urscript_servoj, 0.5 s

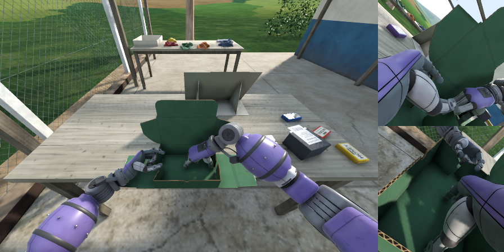R joints 64 29 -46 97 72 -75 -47, 454 -36 793, 1 1 -100, -1 100 1, 70, tips 15 -12 123, 15 102 125, 6 44 74, -10 40 66. L joints 23 34 -15 94 138 -40 -25, 452 113 850, 1 -100 -3, -99 0 -11, 23, tips 23 -22 124, 17 -78 126, 6 -44 73, -10 -41 65. Torso joints 405. Base. Head 0 43. Camera 176 0 1291, 73 0 -68, 0 -100 0
servoj([1.1093, 0.5104, -0.8009, 1.6935, 1.2576, -1.3125, -0.8254]) # right
rq_move(70) # right
set_thumb([0.015, -0.012, 0.123]) # right
set_index([0.015, 0.102, 0.125]) # right
set_middle([0.006, 0.044, 0.074]) # right
set_ring([-0.010, 0.040, 0.066]) # right
servoj([0.4025, 0.5982, -0.2557, 1.6350, 2.4092, -0.7028, -0.4316]) # left
rq_move(193) # left
set_thumb([0.023, -0.022, 0.124]) # left
set_index([0.017, -0.078, 0.126]) # left
set_middle([0.006, -0.044, 0.073]) # left
set_ring([-0.010, -0.041, 0.065]) # left
set_torso([0.405])
set_base([0.000, 0.000, 0.0000])
set_head([-0.0012, 0.7505])

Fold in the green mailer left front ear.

servoj([1.1875, 0.5297, -0.7656, 1.7915, 1.3038, -1.4192, -0.7047]) # right
rq_move(84) # right
set_thumb([0.015, -0.010, 0.123]) # right
set_index([0.016, 0.099, 0.125]) # right
set_middle([0.006, 0.044, 0.075]) # right
servoj([0.4040, 0.5960, -0.2587, 1.6197, 2.4074, -0.7123, -0.4358]) # left
rq_move(166) # left
set_thumb([0.015, -0.013, 0.125]) # left
set_index([0.015, -0.079, 0.126]) # left
